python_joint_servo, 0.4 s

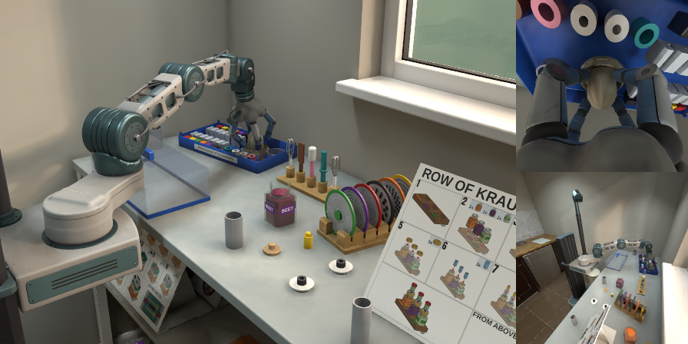R joints -32 8 69 33 3 60 -45, 774 336 47, 29 10 -95, 37 91 21, 60, tips 0 -39 157, 39 0 157, 0 40 158, -40 0 158. Torso joints 587. Base. Camera -302 -1128 701, 55 74 -39, 80 -60 -1
arm.servo_j([-0.563, 0.141, 1.201, 0.578, 0.045, 1.054, -0.783])
arm.gripper.move(0.060)
arm.move_thumb(0.000, -0.039, 0.157)
arm.move_index(0.039, 0.000, 0.157)
arm.move_middle(0.000, 0.040, 0.158)
arm.move_ring(-0.040, 0.000, 0.158)
torso.move(0.587)
base.move(0.000, 0.000, 0.000)

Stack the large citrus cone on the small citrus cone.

arm.servo_j([-0.586, 0.171, 1.181, 0.595, 0.040, 1.052, -0.786])
arm.gripper.move(0.067)
arm.move_thumb(0.000, -0.044, 0.158)
arm.move_index(0.044, 0.000, 0.158)
arm.move_middle(0.000, 0.043, 0.158)
arm.move_ring(-0.043, 0.000, 0.158)
torso.move(0.586)
